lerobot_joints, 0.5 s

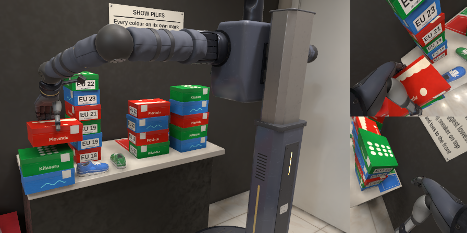R joints 76 82 -65 136 77 -67 22, 424 -267 366, 7 -11 -99, 85 53 0, 96, tips 15 -25 116, 21 118 116, 4 120 117, -12 119 113, -27 112 96. L joints 85 102 -103 88 107 -40 -26, 394 627 221, -5 0 -100, -100 4 5, 96, tips 15 17 121, 21 -108 123, 4 -105 126, -12 -104 122, -28 -107 101. Torso joints 655. Base. Camera -664 855 508, 78 -57 -23, -58 -81 4
{"right_j1.pos": 76.3, "right_j2.pos": 82.1, "right_j3.pos": -65.0, "right_j4.pos": 135.8, "right_j5.pos": 76.9, "right_j6.pos": -67.1, "right_j7.pos": 21.8, "right_grip.pos": 100, "right_thumb_x.pos": 14.6, "right_thumb_y.pos": -25.2, "right_thumb_z.pos": 115.6, "right_index_x.pos": 21.0, "right_index_y.pos": 118.4, "right_index_z.pos": 115.9, "right_middle_x.pos": 4.2, "right_middle_y.pos": 119.6, "right_middle_z.pos": 116.9, "right_ring_x.pos": -12.2, "right_ring_y.pos": 119.4, "right_ring_z.pos": 113.4, "right_little_x.pos": -27.2, "right_little_y.pos": 112.3, "right_little_z.pos": 96.4, "left_j1.pos": 84.5, "left_j2.pos": 102.1, "left_j3.pos": -102.6, "left_j4.pos": 87.7, "left_j5.pos": 107.0, "left_j6.pos": -40.3, "left_j7.pos": -25.7, "left_grip.pos": 100, "left_thumb_x.pos": 15.5, "left_thumb_y.pos": 16.6, "left_thumb_z.pos": 120.6, "left_index_x.pos": 20.8, "left_index_y.pos": -108.3, "left_index_z.pos": 122.7, "left_middle_x.pos": 4.0, "left_middle_y.pos": -104.6, "left_middle_z.pos": 125.6, "left_ring_x.pos": -12.4, "left_ring_y.pos": -104.1, "left_ring_z.pos": 122.1, "left_little_x.pos": -27.6, "left_little_y.pos": -106.5, "left_little_z.pos": 100.8, "t1.pos": 655.2, "forward.pos": 0.0, "left.pos": 0.0, "turn_left.pos": 0.0}

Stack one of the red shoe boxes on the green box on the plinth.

{"right_j1.pos": 76.3, "right_j2.pos": 82.2, "right_j3.pos": -65.1, "right_j4.pos": 135.8, "right_j5.pos": 76.9, "right_j6.pos": -67.1, "right_j7.pos": 21.7, "right_grip.pos": 100, "right_thumb_x.pos": 14.6, "right_thumb_y.pos": -25.4, "right_thumb_z.pos": 115.5, "right_index_x.pos": 20.9, "right_index_y.pos": 118.5, "right_index_z.pos": 115.9, "right_middle_x.pos": 4.2, "right_middle_y.pos": 119.8, "right_middle_z.pos": 116.9, "right_ring_x.pos": -12.4, "right_ring_y.pos": 119.4, "right_ring_z.pos": 113.3, "right_little_x.pos": -27.8, "right_little_y.pos": 114.1, "right_little_z.pos": 94.3, "left_j1.pos": 84.8, "left_j2.pos": 98.4, "left_j3.pos": -107.4, "left_j4.pos": 77.5, "left_j5.pos": 117.7, "left_j6.pos": -38.5, "left_j7.pos": -38.0, "left_grip.pos": 97, "left_thumb_x.pos": 12.5, "left_thumb_y.pos": 7.6, "left_thumb_z.pos": 121.6, "left_index_x.pos": 20.1, "left_index_y.pos": -98.5, "left_index_z.pos": 125.7, "left_middle_x.pos": 3.7, "left_middle_y.pos": -95.8, "left_middle_z.pos": 126.3, "left_ring_x.pos": -12.1, "left_ring_y.pos": -99.9, "left_ring_z.pos": 123.1, "left_little_x.pos": -28.6, "left_little_y.pos": -106.8, "left_little_z.pos": 100.6, "t1.pos": 655.2, "forward.pos": 0.0, "left.pos": 0.0, "turn_left.pos": 0.0}
